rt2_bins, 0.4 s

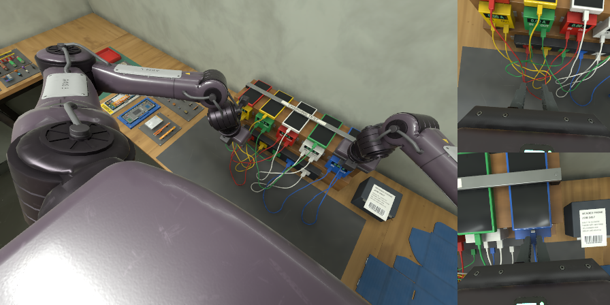R 602 -66 992, 31 0 -95, 0 -100 0, 11. L 434 271 1015, 36 0 -93, 0 -100 0, 28. Base. Camera 101 44 1585, 41 33 -85, 63 -78 0

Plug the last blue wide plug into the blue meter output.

0 124 128 128 128 128 128 255 128 128 128 128 128 128 189 128 128 128
